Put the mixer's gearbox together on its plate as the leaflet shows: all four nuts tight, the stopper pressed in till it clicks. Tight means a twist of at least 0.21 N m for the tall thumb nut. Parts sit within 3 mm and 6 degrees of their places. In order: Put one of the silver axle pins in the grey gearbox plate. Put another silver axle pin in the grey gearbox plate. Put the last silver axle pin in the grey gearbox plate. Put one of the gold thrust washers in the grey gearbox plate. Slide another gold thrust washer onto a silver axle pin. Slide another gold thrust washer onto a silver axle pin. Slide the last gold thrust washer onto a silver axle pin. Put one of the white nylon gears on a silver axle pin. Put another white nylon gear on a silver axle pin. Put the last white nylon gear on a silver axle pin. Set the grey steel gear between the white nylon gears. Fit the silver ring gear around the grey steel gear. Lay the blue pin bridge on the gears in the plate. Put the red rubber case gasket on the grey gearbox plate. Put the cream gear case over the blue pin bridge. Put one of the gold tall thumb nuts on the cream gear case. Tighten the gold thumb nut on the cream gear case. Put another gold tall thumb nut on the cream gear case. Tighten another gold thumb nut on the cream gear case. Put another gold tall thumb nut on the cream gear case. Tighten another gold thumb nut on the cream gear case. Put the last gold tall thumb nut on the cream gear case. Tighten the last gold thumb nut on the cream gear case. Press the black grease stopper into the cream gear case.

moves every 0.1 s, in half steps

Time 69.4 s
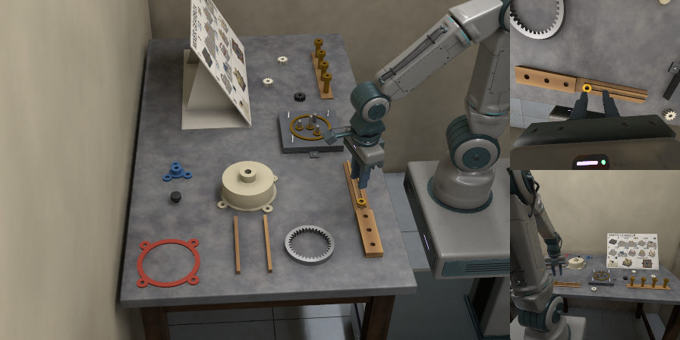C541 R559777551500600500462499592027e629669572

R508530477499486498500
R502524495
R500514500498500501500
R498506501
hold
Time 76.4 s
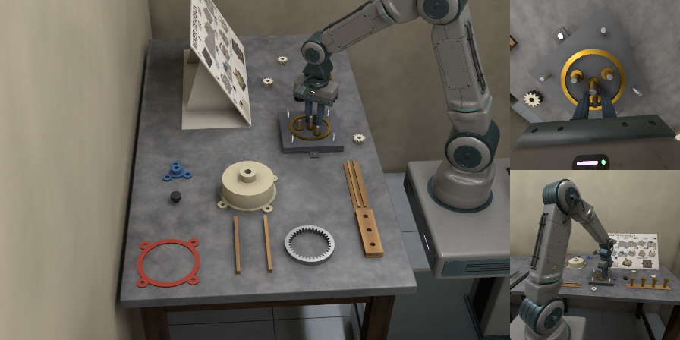C541 R537787625500600500411500545020e599676591

hold
hold
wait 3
R502478499
R502456499
R503438498500504500500
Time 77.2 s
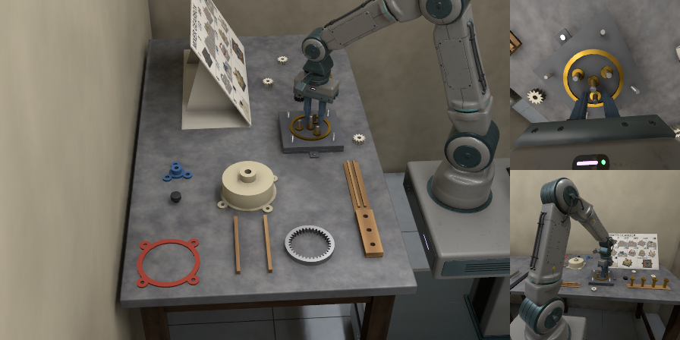C541 R537783625500600500411500545027e601675590

R507438496500512500500
R524450489500536500500
R542466481500560500500
R554482474500578500500
R559490471500586500500
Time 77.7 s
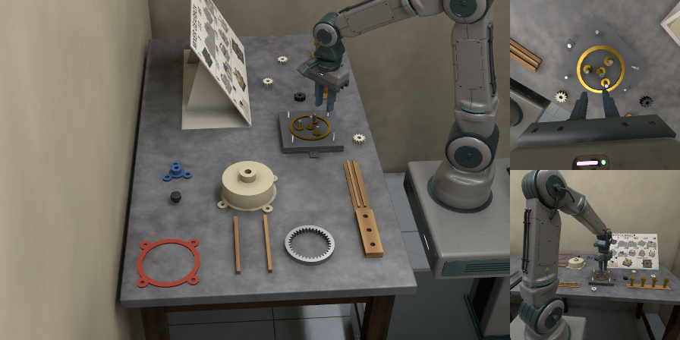C541 R543772622500600500428500569027e612671584

R563496469500590500500
R564500471500592500500
R562506472500592500500
R559512471499588498500
R556520473499580498500
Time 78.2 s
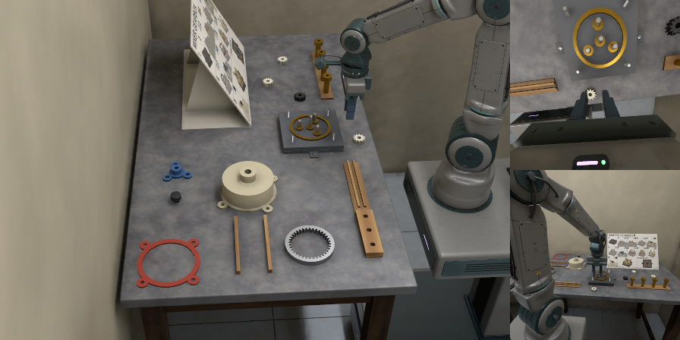C541 R560773614500600500506500600027e627669578

R545526479500568500500
R527528487500542500500
R512528493500518500500
R502522499
R500514500
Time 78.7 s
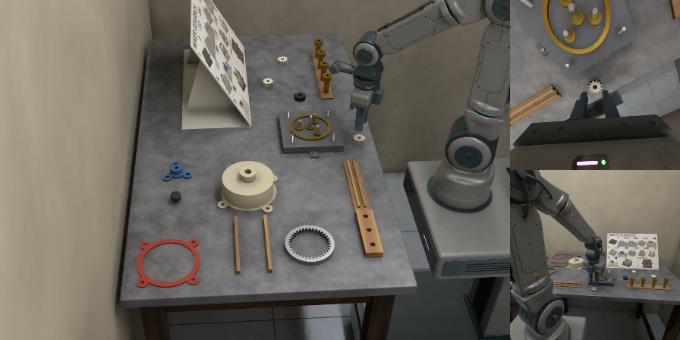C541 R567779611500600501538499593027e630669577

R500506500
hold
hold
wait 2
R500514500498500501523
R500530500
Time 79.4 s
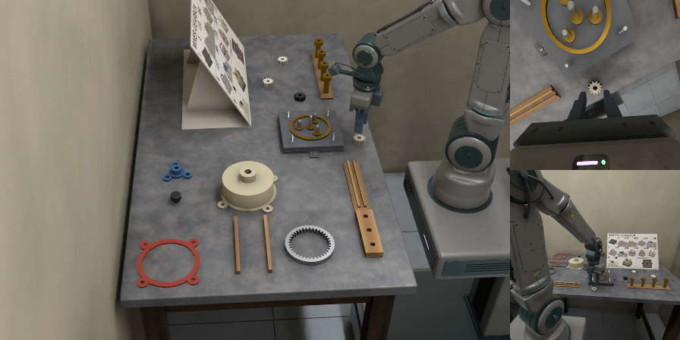C541 R567781611500600500537500593047e629669577

R501540502
R498538501
R500534500
R500530500
R500522500
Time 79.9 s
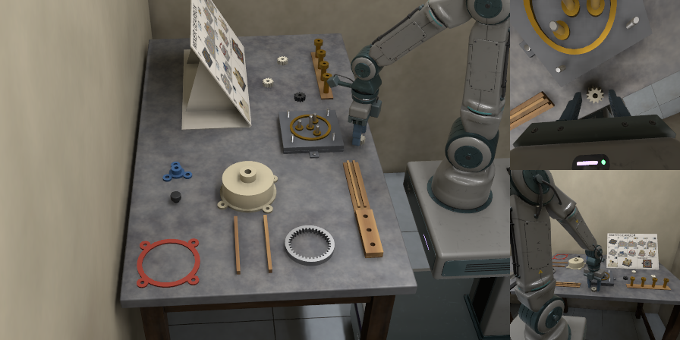C541 R567790611500600500537500593050e622670580

R500514500
R500506500
hold
hold
R500500500500500500460
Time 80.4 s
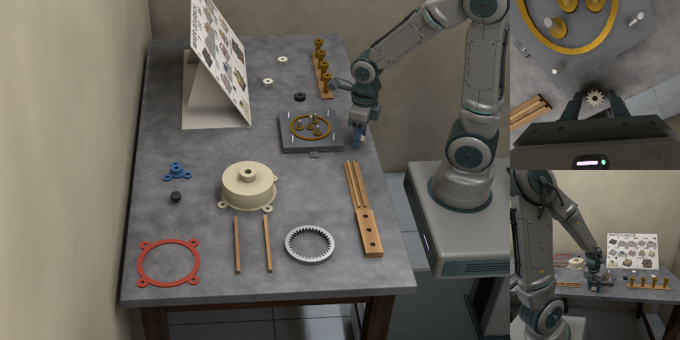C541 R567792611500600500538500593050e620670581

R500500500500500500460
R500500500500500500467
hold
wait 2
R500474500
R497450499
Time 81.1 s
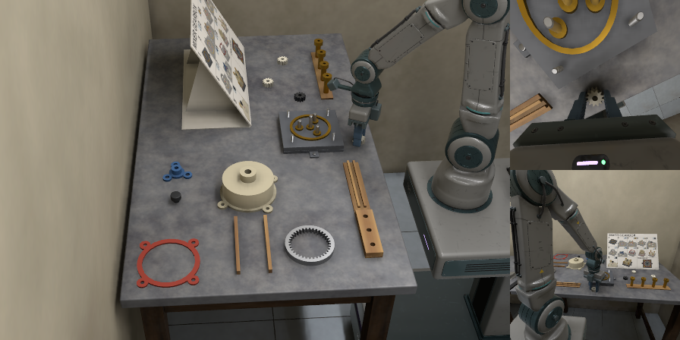C541 R567790611500600500538500593032e621670581

R487434501500502500500
R469438502
R437442506499504498500
R412446506500508500500
R397458508500510500500
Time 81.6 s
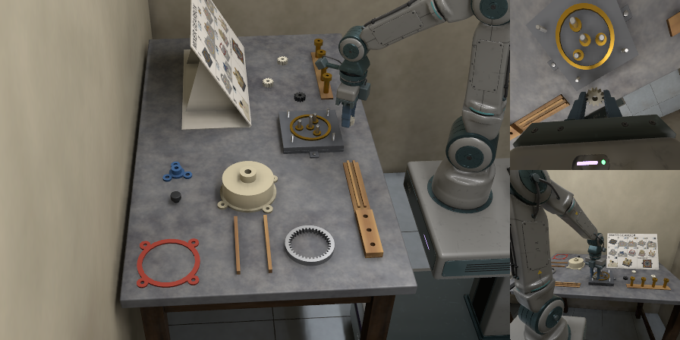C541 R555775612500600500541500591032e622670579

R398472507500508500500
R422496505500506500500
R449516503
R478528501
R491530500
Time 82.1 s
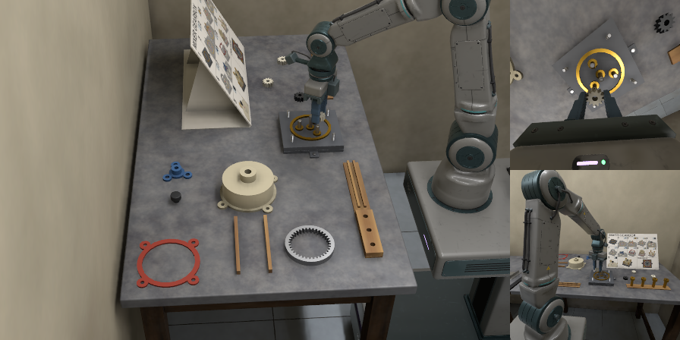C541 R538774613501600500545500589032e608672584

R500524500
R502516499
hold
hold
hold
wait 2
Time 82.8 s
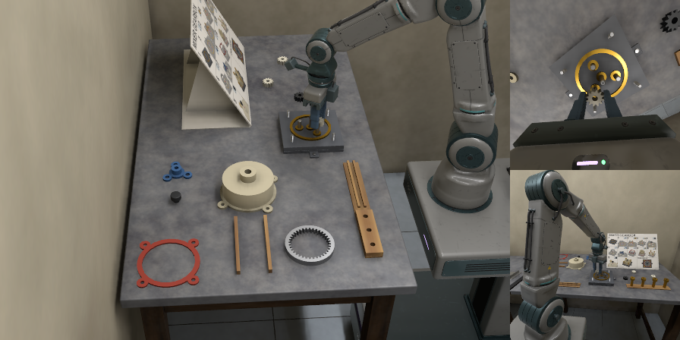C541 R538778613500600500545500590032e607672584

R501502502
R501504502
R501506502
R500508500
R500510500e500502509
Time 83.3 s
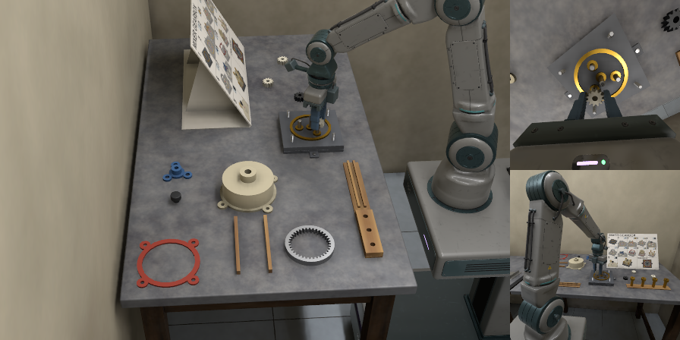C541 R538779613500600500545500590032e606672584

R500510500
R500510500
R499510498
R499512498
R500512500
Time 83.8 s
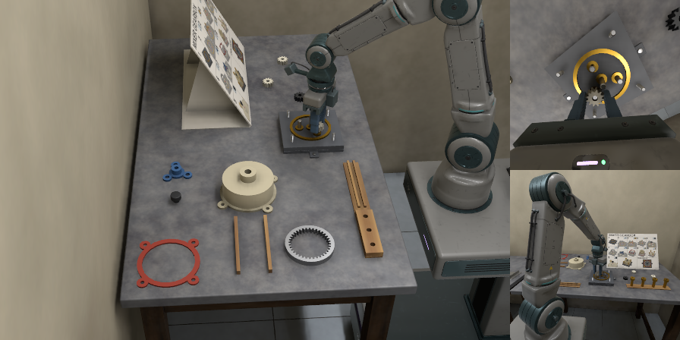C541 R538782613500600500545500590032e605673586

R500510500
R500510500
R500510500
R500510500
R500508500
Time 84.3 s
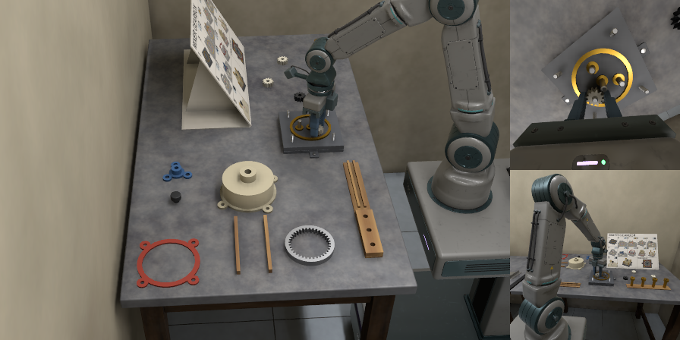C541 R538785613500600500545500589032e604674587

hold
hold
hold
R500500500500500500518
hold
hold
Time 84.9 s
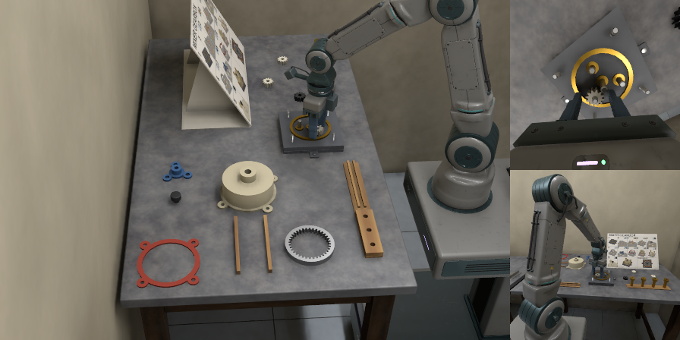C541 R538785613500600500545500589050e604674587

hold
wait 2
R500478500
R500454500
R499438503
R495440512
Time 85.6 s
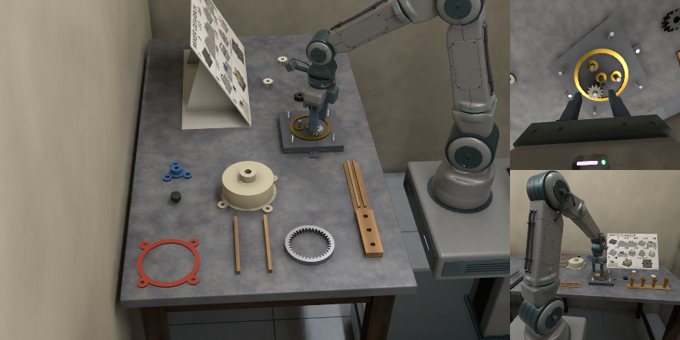C541 R538778613500600500545500590050e607672585

R482450538
R470464565500498500500
R460482587
R455492599500498500500
R452500603500498500500
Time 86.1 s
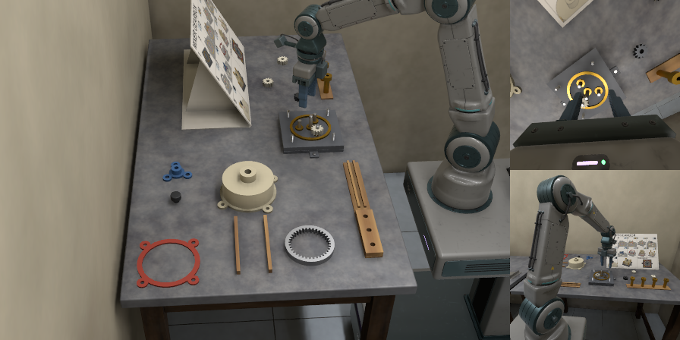C541 R530769629500600500544500590050e601675591

R452506605
R451508604500498500500
R451510604
R452510603501498502500
R452514603503496501500
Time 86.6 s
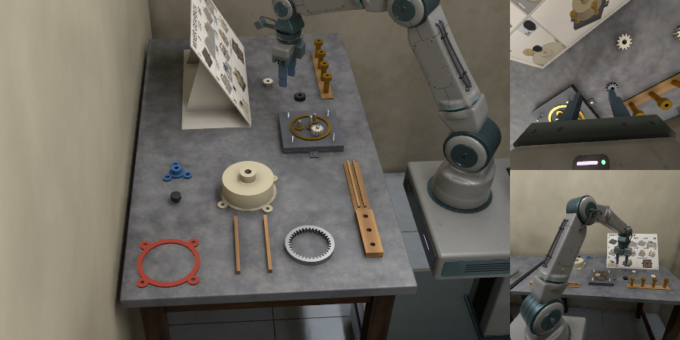C541 R518771655500600499542501591050e585686606

R452518603
R452526598
R460534584500498500500
R470540565
R483538535
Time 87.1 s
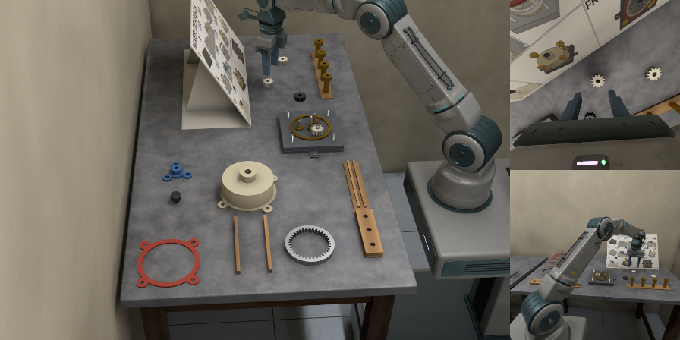C541 R507778678501600499540500592050e572703621

R493532513
R498520501
R500514500
hold
hold
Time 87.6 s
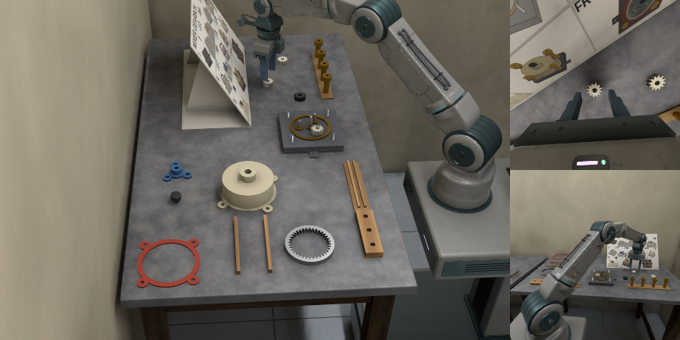C541 R506783680500600500540500592050e571706623

hold
R500500500
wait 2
R500518500
R497534499
R497540499
R499530498
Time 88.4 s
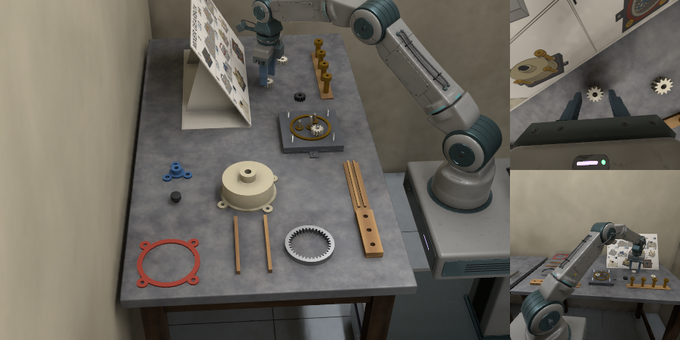C541 R506789680500600500540500592050e570707624

R502520499
R500512500
R500506500
R500502500
hold
hold
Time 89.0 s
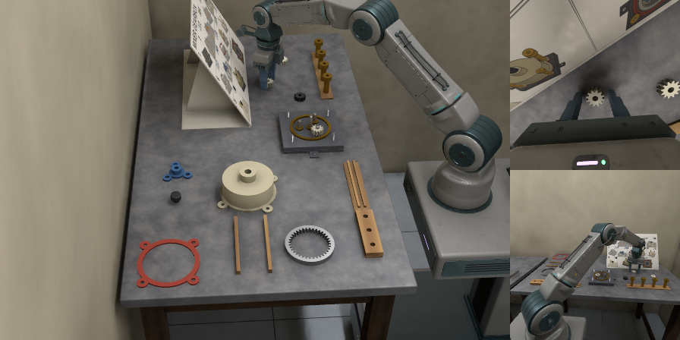C541 R506792680500600500540500592050e569708624

R500500500501500502460
R500500500501500502460
R500500500500500500468
hold
hold
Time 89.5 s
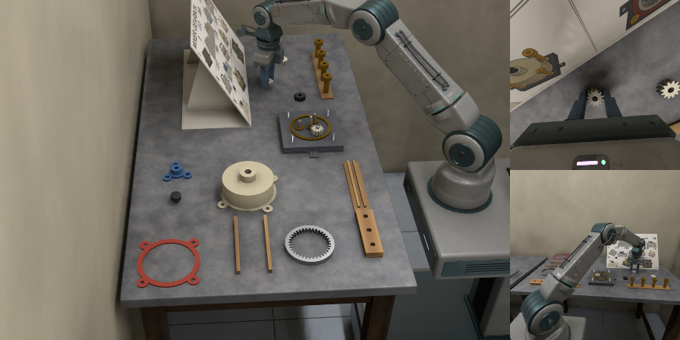C541 R506792680500600500540500592032e569708624

hold
R500474500
R501450497
R505438488
R509446472
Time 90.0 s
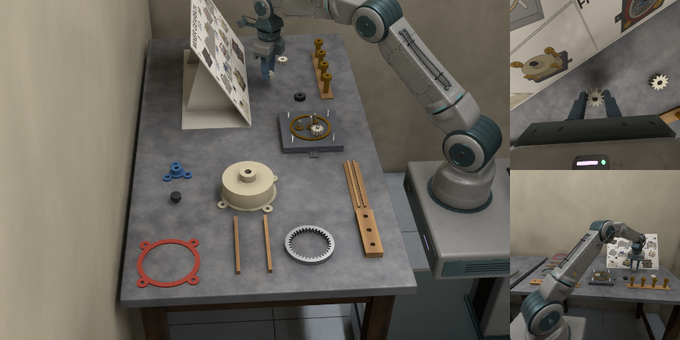C541 R507783678500600500540500592032e571705622

R519452444500502500500
R528454415
R535462395500502500500
R537470392
R536476390499504498500
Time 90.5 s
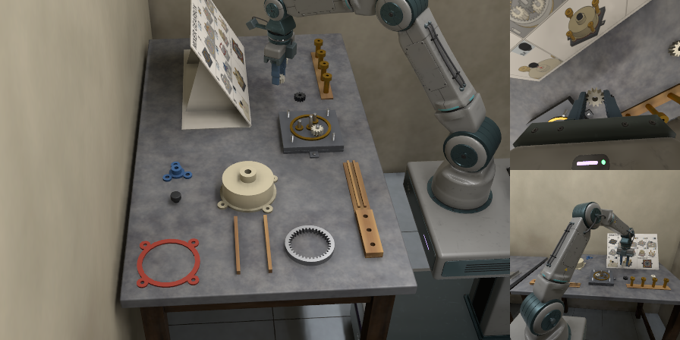C541 R514773656500600501541500591032e581689608

R536478390
R535482388497504499500
R536484390
R536492390
R533500396500502500500
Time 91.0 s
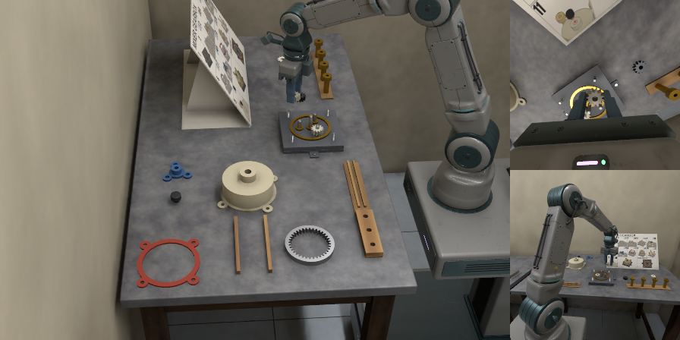C541 R524770628500600500544500590032e595677592

R525516422
R516526452
R507532480499502498500
R502530492
R500524500
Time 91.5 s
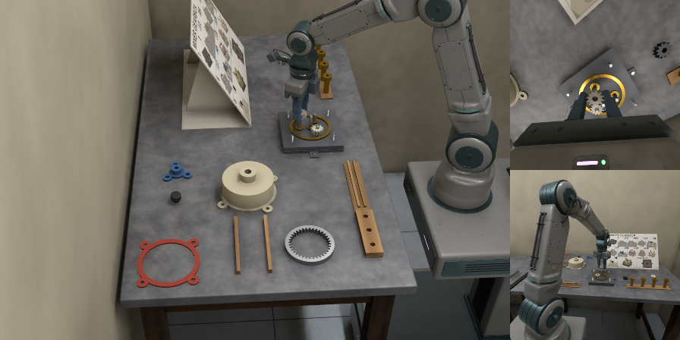C541 R527776619500600500545500589032e598676588

R500514500
R500506500
R500502500
hold
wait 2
R500502500
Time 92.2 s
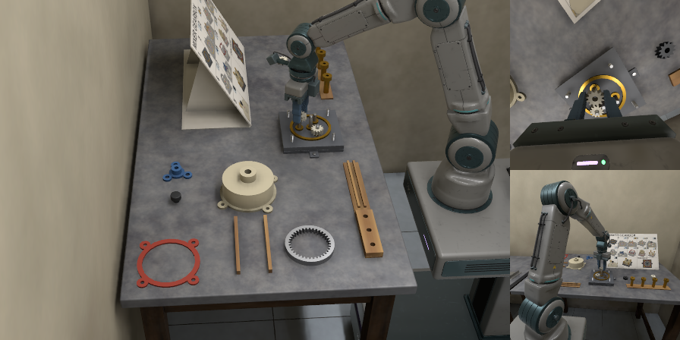C541 R527778619500600500545500589032e597676588

R498506501
R498510501
R498510501
R500510500
R500510500
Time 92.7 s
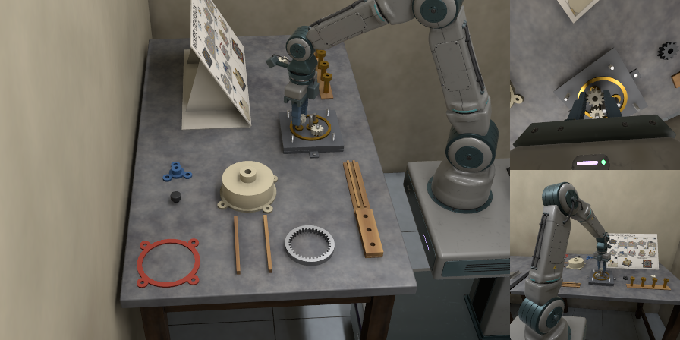C541 R526780619500600500545500589032e596676589

R500510500
R500510500
R500510500
R500510500
R500510500
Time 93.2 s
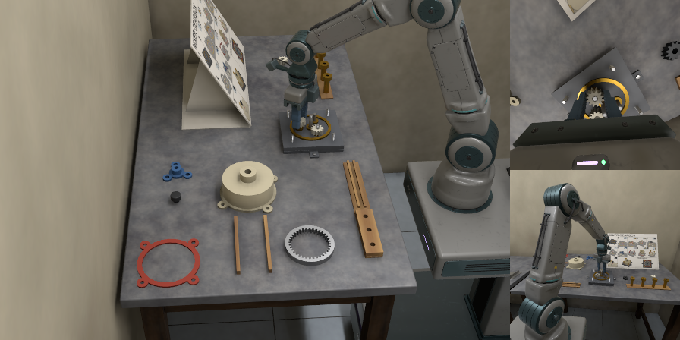C541 R526783619500600500545500589032e595677589

R500512500
R500512500
R500510500
R500506500
R502504499
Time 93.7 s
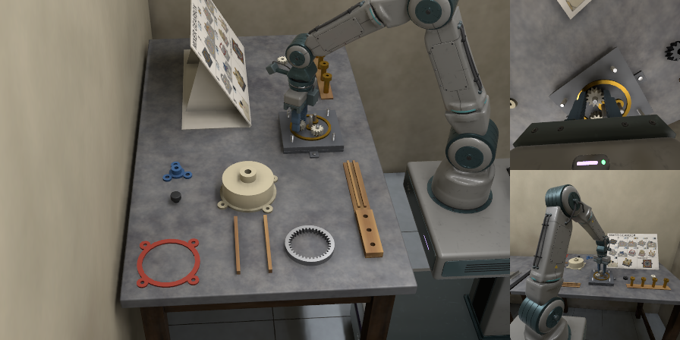C541 R526785619500600500545500589032e594677590

hold
hold
R500502500
R500502500500500500518
hold
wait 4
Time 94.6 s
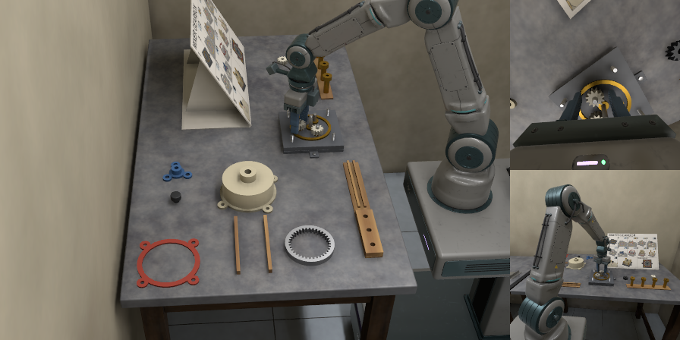C541 R526785619500600500545500589050e594677590

R500474500
R501452502
R500440512
R499450526500502500500
R494462559499504498500
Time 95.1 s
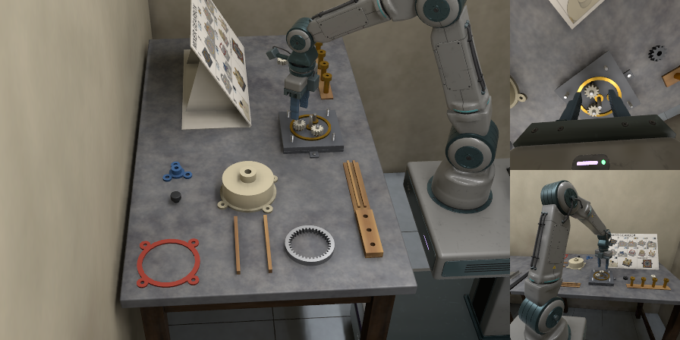C541 R526774622500600500546500589050e598676589

R493472589499506498500
R491484611500508500500
R492492615500510500500
R492500615500510500500
R488504617500508500500
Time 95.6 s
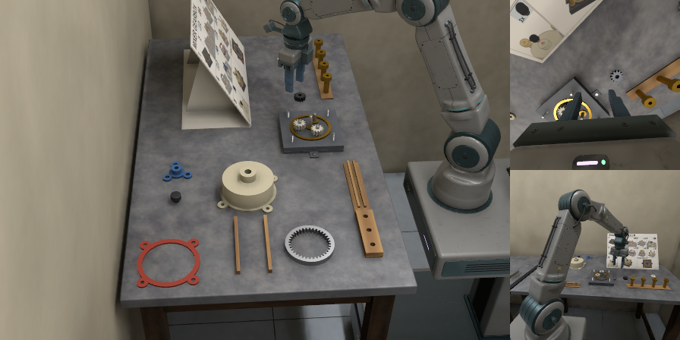C541 R524771647500600499552500586050e590681599

R490506616501508502500
R490504616501508502500e469542568
R490504616501510502500
R491504618500510500500
R492506615502508499500
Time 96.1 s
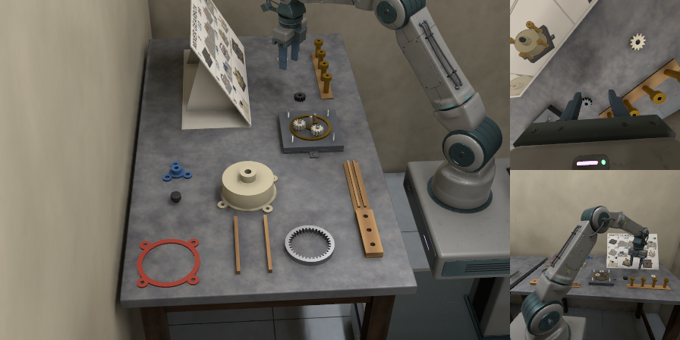C541 R521772679500600499559501581050e581693616

R492508615502508499500
R490514616501510502500
R491520613501508502500
R491530597501506502500
R492534576502506499500
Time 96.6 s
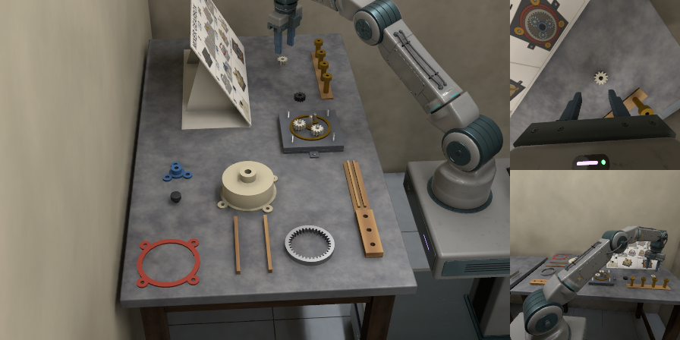C541 R519777706500600499564501577050e574715636

R495536544
R497532520
R499520503501500502500
R498512501
hold
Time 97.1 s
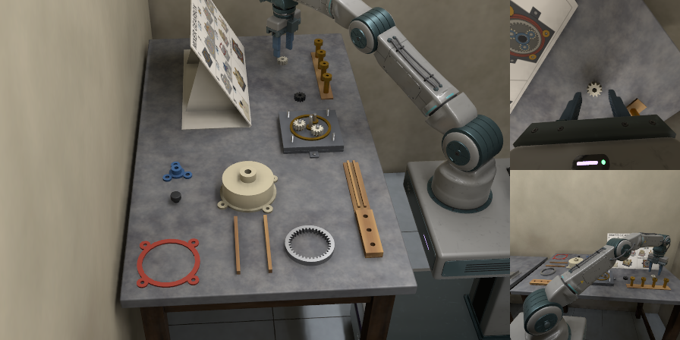C541 R518783710500600500565500576050e573724641

R499502498
hold
hold
hold
R500518500
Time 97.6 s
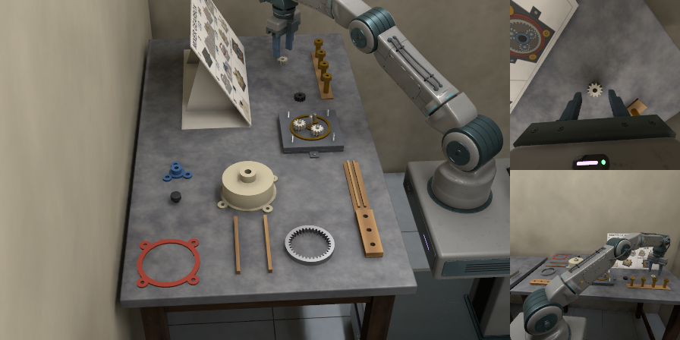C541 R518783710500600500565500576050e573724641

R499534498
R499538498
R499528498
R499518498
R500512500
